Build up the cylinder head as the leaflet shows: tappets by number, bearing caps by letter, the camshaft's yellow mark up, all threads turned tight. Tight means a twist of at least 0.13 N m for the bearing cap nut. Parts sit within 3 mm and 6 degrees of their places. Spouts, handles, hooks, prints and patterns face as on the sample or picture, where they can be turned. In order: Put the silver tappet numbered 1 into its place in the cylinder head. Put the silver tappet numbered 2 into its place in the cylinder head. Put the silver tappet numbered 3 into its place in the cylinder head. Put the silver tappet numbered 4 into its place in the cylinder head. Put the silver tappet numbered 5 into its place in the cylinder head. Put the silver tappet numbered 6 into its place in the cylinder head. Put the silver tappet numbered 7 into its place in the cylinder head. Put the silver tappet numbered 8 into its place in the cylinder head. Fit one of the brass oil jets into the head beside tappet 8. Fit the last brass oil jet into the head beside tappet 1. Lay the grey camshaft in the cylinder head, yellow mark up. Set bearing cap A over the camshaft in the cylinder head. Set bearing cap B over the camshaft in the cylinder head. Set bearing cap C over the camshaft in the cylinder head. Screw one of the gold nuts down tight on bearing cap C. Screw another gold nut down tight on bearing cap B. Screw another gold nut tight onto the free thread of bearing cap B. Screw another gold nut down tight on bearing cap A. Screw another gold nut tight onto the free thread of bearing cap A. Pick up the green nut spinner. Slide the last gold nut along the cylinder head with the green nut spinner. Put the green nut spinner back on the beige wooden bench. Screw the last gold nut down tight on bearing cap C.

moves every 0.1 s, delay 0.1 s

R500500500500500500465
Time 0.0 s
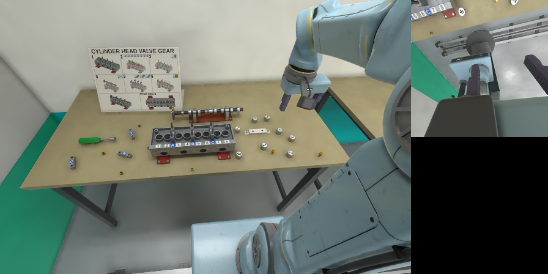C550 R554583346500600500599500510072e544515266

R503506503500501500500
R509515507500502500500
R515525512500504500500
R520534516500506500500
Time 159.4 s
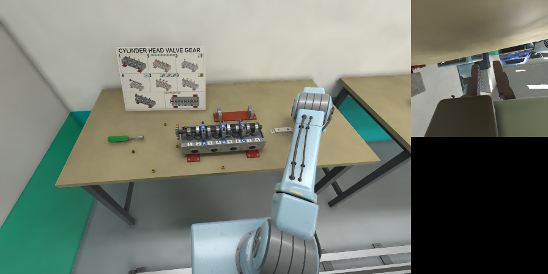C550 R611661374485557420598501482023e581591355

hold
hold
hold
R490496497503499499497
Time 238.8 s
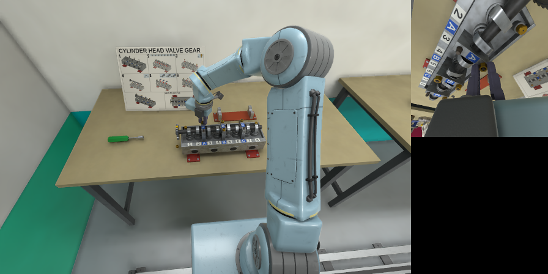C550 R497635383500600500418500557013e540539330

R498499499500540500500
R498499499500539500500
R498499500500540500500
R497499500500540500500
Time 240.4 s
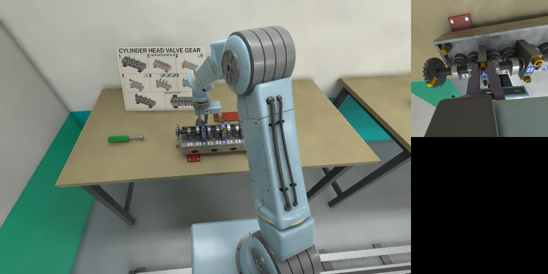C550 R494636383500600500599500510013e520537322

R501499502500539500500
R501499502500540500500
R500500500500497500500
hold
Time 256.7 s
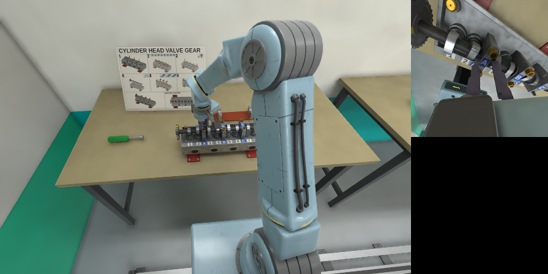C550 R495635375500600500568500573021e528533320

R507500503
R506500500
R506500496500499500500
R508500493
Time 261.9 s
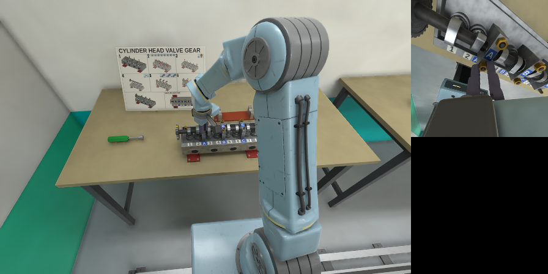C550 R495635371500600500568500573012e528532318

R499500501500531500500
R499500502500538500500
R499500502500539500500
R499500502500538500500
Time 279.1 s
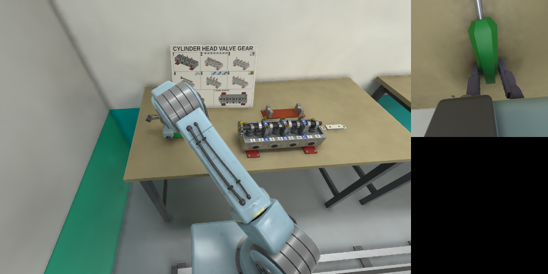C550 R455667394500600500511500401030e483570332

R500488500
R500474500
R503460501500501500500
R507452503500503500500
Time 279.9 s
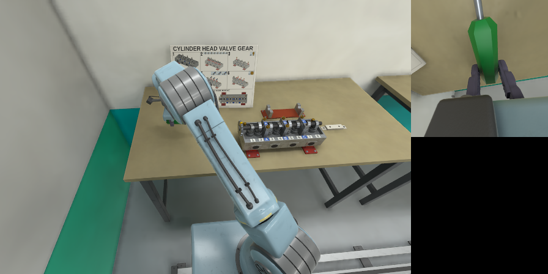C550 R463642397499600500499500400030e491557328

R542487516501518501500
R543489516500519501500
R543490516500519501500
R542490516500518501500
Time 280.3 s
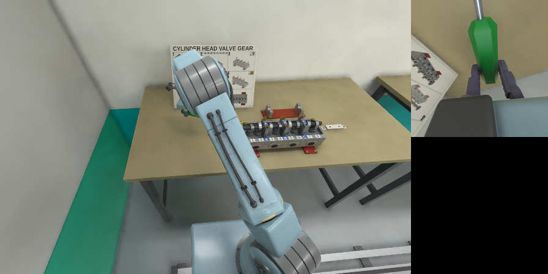C550 R481636404497600501472500404030e498553330

R542489516501518500500
R542490516501519500500
R542490516501518501500
R543490517501518501500
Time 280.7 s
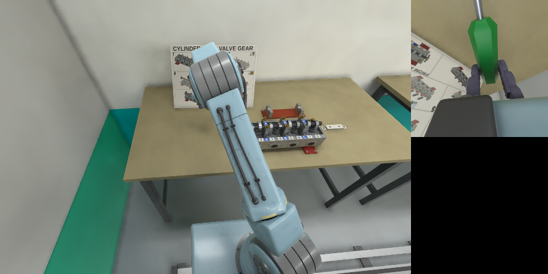C550 R499631411497600503446500416030e506552333

R543490516501518501500
R542490516501518501500
R542489516501518501500
R543489516501519500500
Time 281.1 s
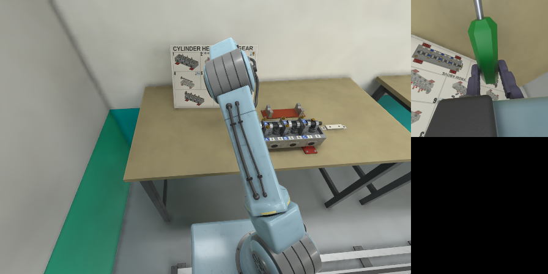C550 R518627419496600505425500434030e513554338

R542490516501519500500
R542490516501518501500
R542490516501518501500
R543492516501518500500
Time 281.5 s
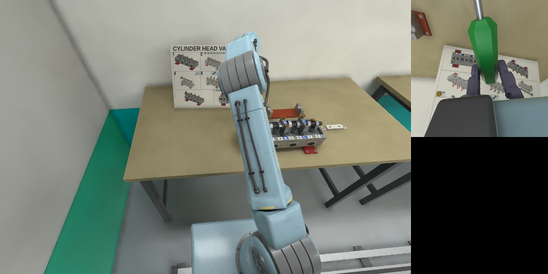C550 R537622426497600507409500458030e522557344

R542500516501518500500
R539511515501517500500
R529528511501512500500
R516544506501506500500
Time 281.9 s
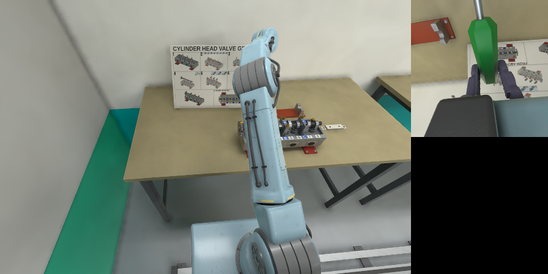C550 R555622434499600509401500485030e532565351

R506551502501503500500
R501553501500501500500
R499554500
R499550500
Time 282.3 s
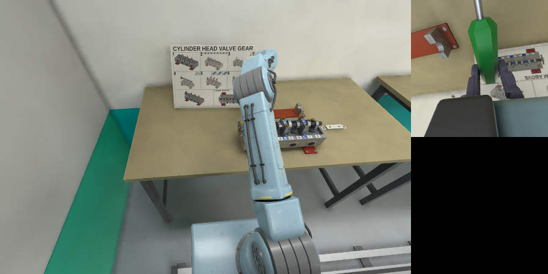C550 R560644435499600510400500491030e533574356

R499540500
R500529500
R500516499
hold
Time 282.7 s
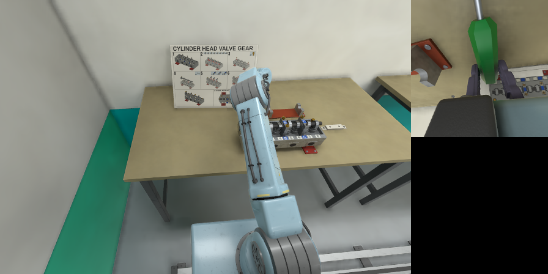C550 R560662435499600510400500491030e532582359

hold
hold
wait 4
R501499500
hold
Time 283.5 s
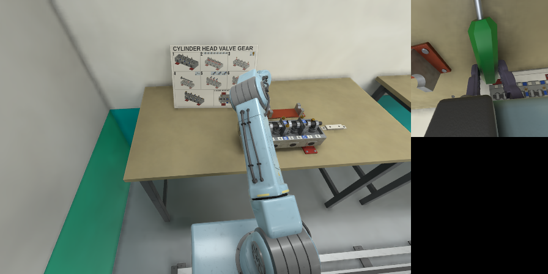C550 R560664435499600510400500491030e532583360

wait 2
R500501500
R501503500
R502505500
R502504499
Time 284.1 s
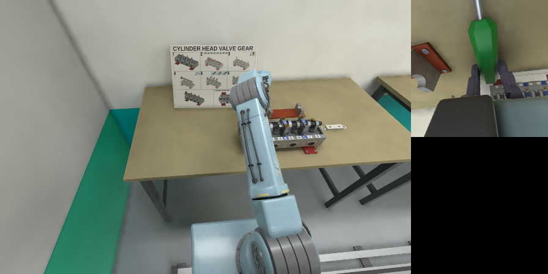C550 R560664435499600510400500491030e532583360

R501501496
R501500495
R500500494
R500500494
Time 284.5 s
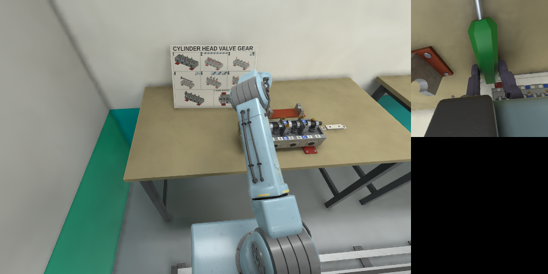C550 R561665434499600510400500491030e532583360

R500500495
R501500494
R501500494
R500499495
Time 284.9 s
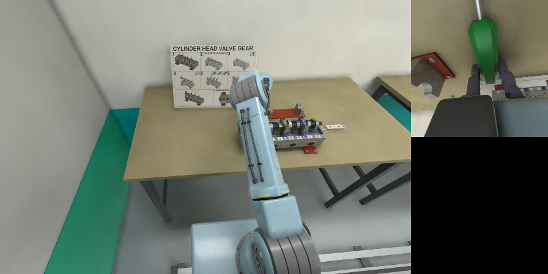C550 R561665431499600510400500491030e531580359

R500500495
R501500494
R501500494
R500500495
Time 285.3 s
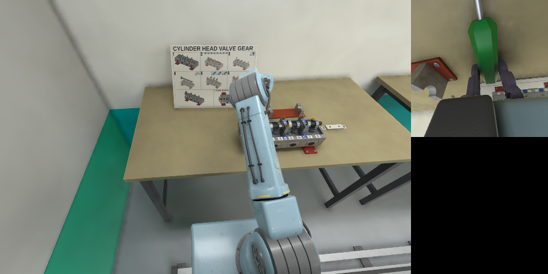C550 R561665429499600510400500491030e530578358

R500499495
R500499494
R501500494
R501500495
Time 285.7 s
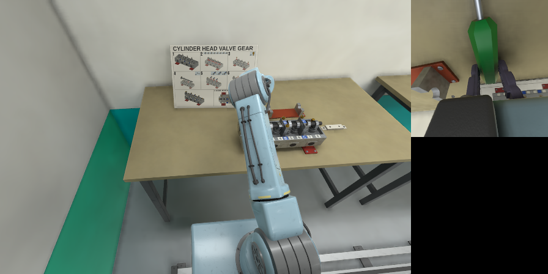C550 R561665426499600510400500491030e530576357

R500500495
R500499494
R500499494
R501500494
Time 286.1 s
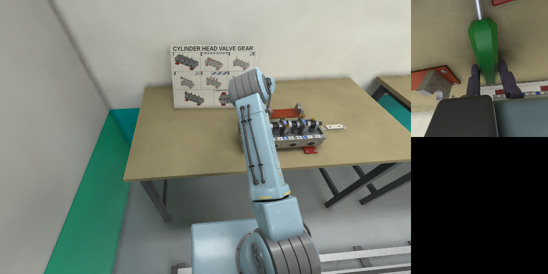C550 R562665424499600510400500491030e529574356

R500500495
R500500495
R500499494
R501499494
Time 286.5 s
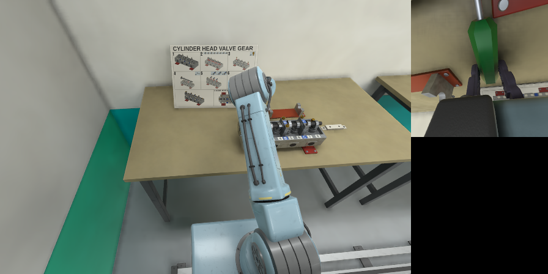C550 R562665422499600510400500491030e529572355

R501500494
R501500495
R500500496
hold
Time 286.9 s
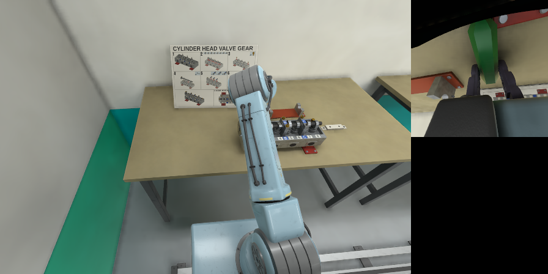C550 R562665419499600510400500491030e529571354

hold
hold
R502499500
R503499500500499500500
R499500500500494500500
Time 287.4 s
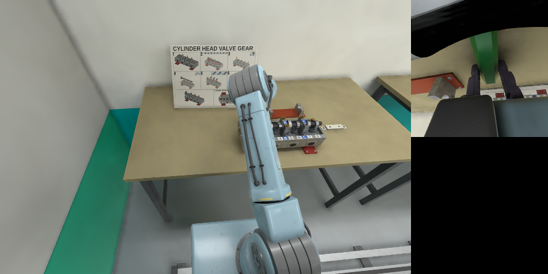C550 R562665419499600510400500491030e529570354

R494500500500490500500
R492499500500489500500
R493499500500489500500
R495500500500489500500
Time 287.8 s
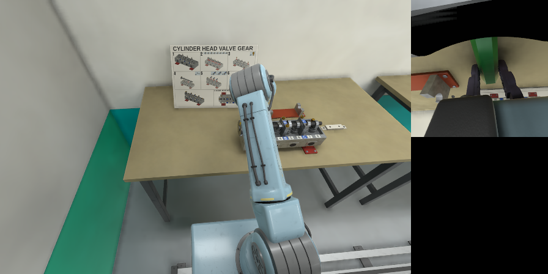C550 R560665419498599510402500479030e530569353

R495500500500489501500
R495500500500488500500
R495500499500488500500
R495500499500489500500
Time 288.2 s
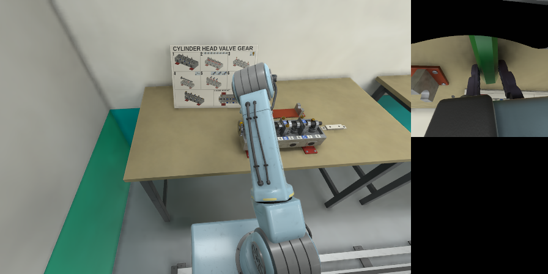C550 R558665419496599509408500462030e531568353

R495499499500489500500
R494500498500488500500
R494500498500488500500
R494499498500488500500
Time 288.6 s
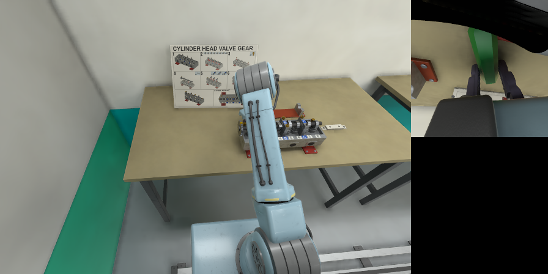C550 R556665418495599509416500446030e532567352

R495499498500489500500
R497500499499491501500
R499501500499493501500
R500500501500494500500
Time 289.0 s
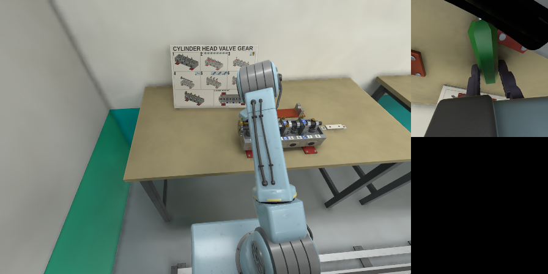C550 R554665417493599507426500432030e533566352

R500499502500494500500
R499500502500495500500
R500500502500495500500
R500499502500494500500
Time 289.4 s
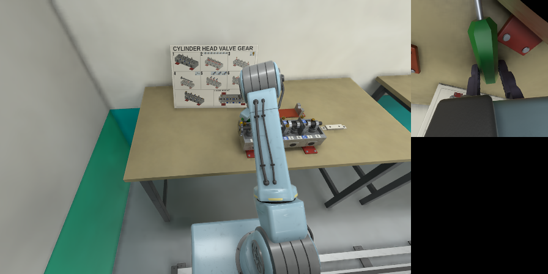C550 R553665418492599507433500426030e535566352

R501500502500494500500
R500500502500495500500
R499499502500495500500
R501499504500496500500
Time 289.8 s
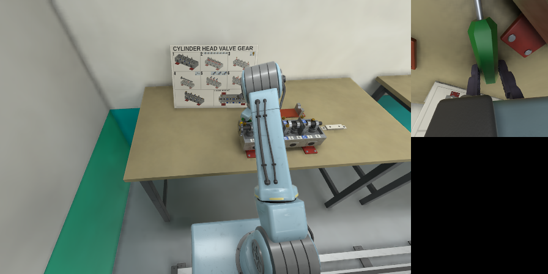C550 R554665419492599506439500421030e536567353

R503500506500497500500
R504500508
R504500510
R505500510
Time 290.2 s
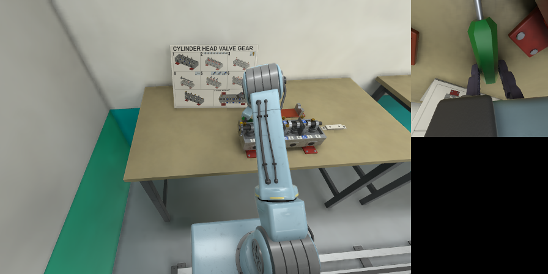C550 R554665421491599506443500418030e538569354

R505500509
R505499509
R505500510
R504500510
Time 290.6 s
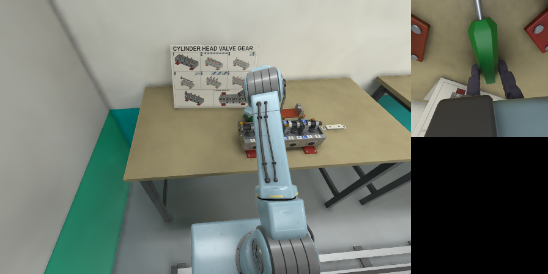C550 R557665426491599506443500418030e539573356

R504499510
R505499509
R505500509
R500499505
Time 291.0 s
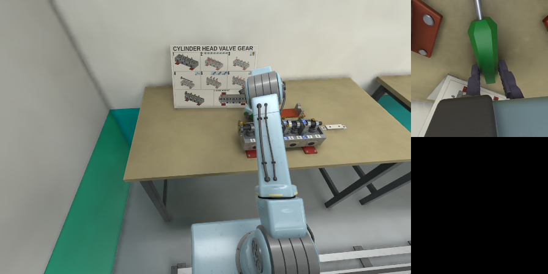C550 R558665430491599506443500418030e541577358

R494498500
R491494498
R491491498
R491489498
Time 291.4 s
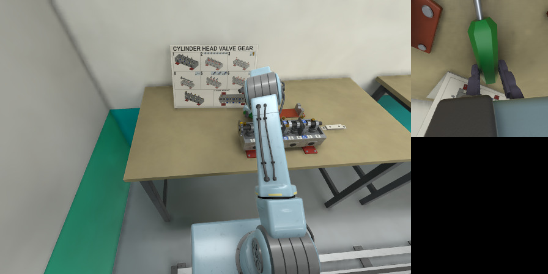C550 R557664431491599506443500418030e540577358

R491487498
R493488498
R495491499
R498495500
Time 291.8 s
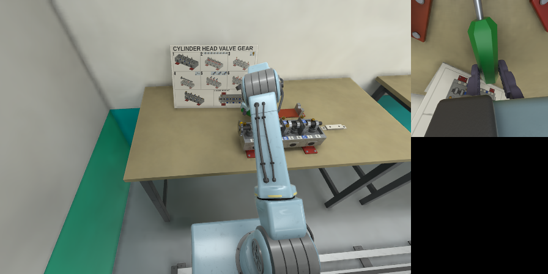C550 R553659430491599506443500418030e538573356

R499498500
hold
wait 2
R501487499
R499475497
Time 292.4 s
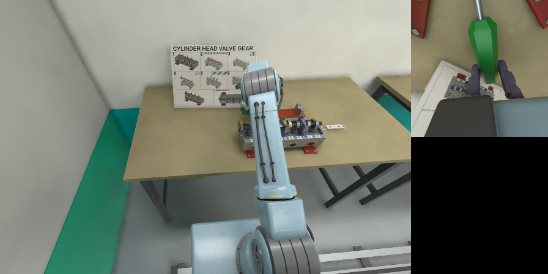C550 R552658430491599506443500418030e537572356

R487468492499497499500
R472470488499493499500
R459480485499491499500
R452491483499490499500e476482484
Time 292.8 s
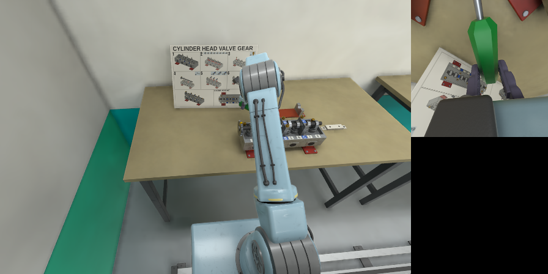C550 R547646427492600505447500415030e534564351

R448498482499490498500e474485485
R448498482499490498500
R448498482499489499500
R450499483499490499500
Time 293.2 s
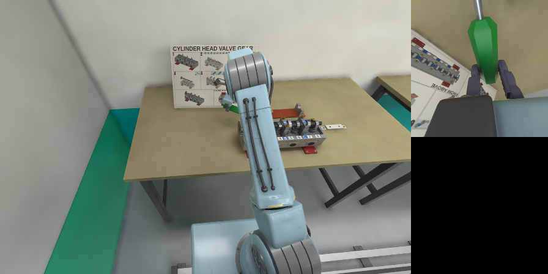C550 R525643419494600503461500408030e522557344

R449498483499490499500
R448499482499489498500
R449499482500489498500
R449498482500490499500
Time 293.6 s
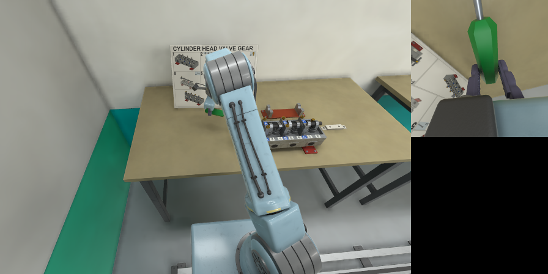C550 R502643411496600501476500403030e511555338

R450498483499490499500
R449498484499490499500
R449499483500490498500
R449501483500489498500
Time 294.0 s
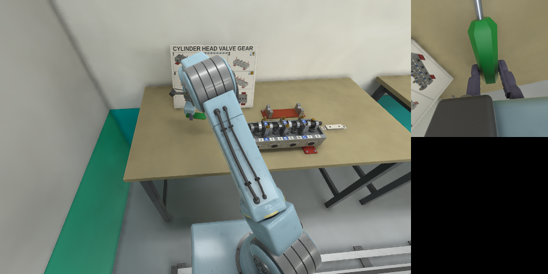C550 R480642403497600500492499400030e500555332

R453511484500490499500
R458523486500491499500
R472536491500494499500
R487545496
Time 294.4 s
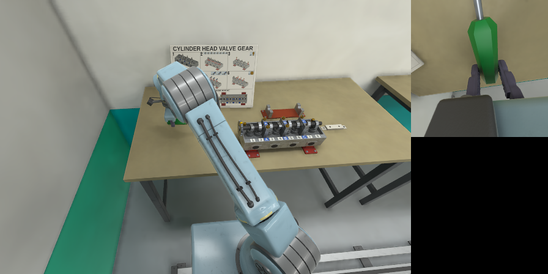C550 R459647396500600500507500400030e489560329

R496542498
R499531499
R500515500
R500505500
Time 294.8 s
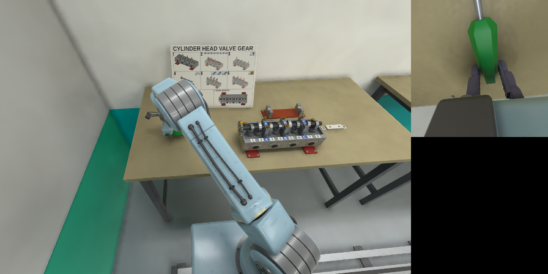C550 R455664394500600500509500400030e484569332

R500500500500499500500
hold
hold
hold
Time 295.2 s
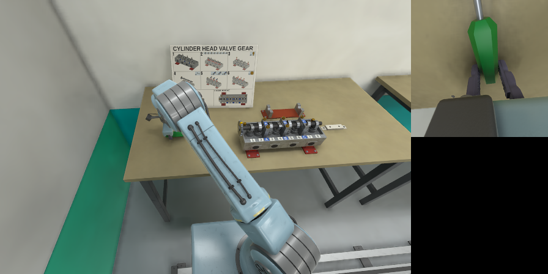C550 R455666394500600500510500401030e484570333

R500500500
R500502500
R500504500
R500504500
R501503500
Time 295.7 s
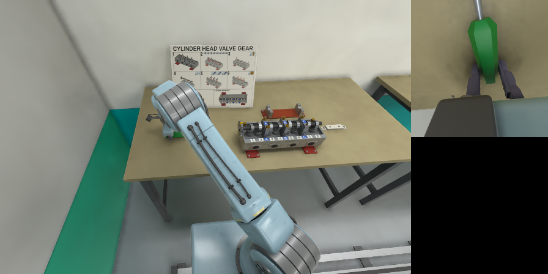C550 R455667394500600500510500401030e484571333

hold
R500500500
hold
hold
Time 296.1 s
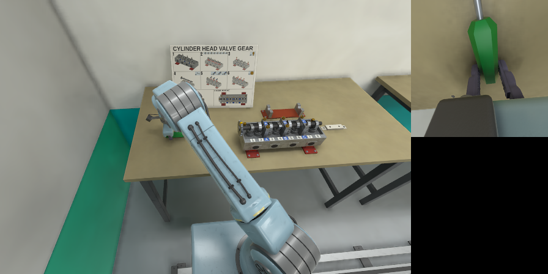C550 R455667394500600500510500401030e484571333

hold
R501500500
hold
R501500500500500500512
R500500500501500500500
R500498500
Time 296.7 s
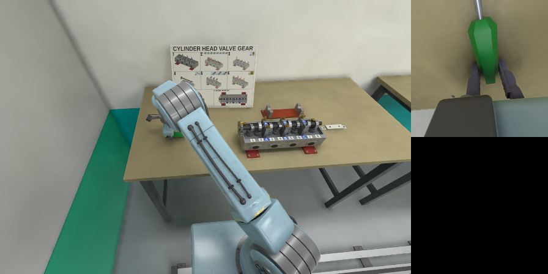C550 R455667394500600500510500401033e484571333

R500491502
R502481503500501500500
R505468502500502500500
R514464502500505499479
